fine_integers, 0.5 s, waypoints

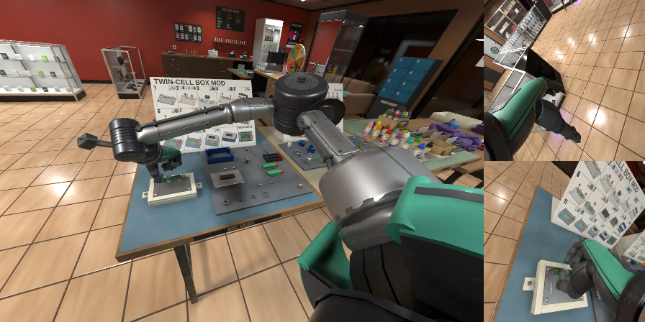R 558 -142 46, 5 -3 -100, 75 -66 6, 8, tips 17 30 106, 18 64 108, 6 44 74, -10 40 66, -21 40 59. L 477 360 297, 0 0 -100, -85 -53 0, 96, tips 15 12 123, 21 -106 124, 4 -106 125, -13 -107 122, -28 -104 102. Base. Head -40 30. Camera 131 -58 398, 58 -56 -59, -64 -76 9
55763,-14187,4612,28196,12640,449,841,1722,3043,10603,1780,6409,10778,650,4360,7387,-984,4025,6600,-2121,3957,5907,47726,36014,29732,-27482,15220,-30,9600,1509,1198,12309,2108,-10566,12423,399,-10620,12530,-1252,-10689,12155,-2812,-10440,10220,0,0,0,-7038,5224

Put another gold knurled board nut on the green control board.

56144,-34130,4998,29399,9567,369,874,1722,2999,10608,1778,6443,10775,567,4398,7387,-986,4025,6605,-2186,3967,5860,47729,35963,29745,-27476,15217,-26,9600,1509,1198,12309,2108,-10566,12424,399,-10620,12530,-1252,-10689,12155,-2812,-10440,10220,2,-2,0,-7033,5225
